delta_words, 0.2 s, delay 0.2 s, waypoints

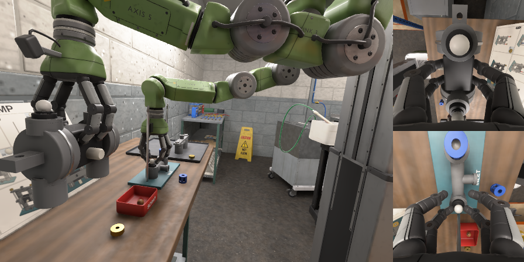R -141 238 697, 0 100 0, 98 0 -18, 38, tips 19 -27 146, 18 26 146, -18 17 149, -18 -18 149. L -208 79 341, -1 100 -7, -98 0 18, 47, tips 19 31 146, 18 -32 146, -18 -32 146, -18 31 146. Base. Camera 318, 1 18 98, 100 -6 0

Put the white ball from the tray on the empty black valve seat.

R right 1 up 5 open 12t500494500i500505500m500514497r500486498 L up 4 tipaway 0 close 14t500465486i499550473m499550475r499450473 B500500500
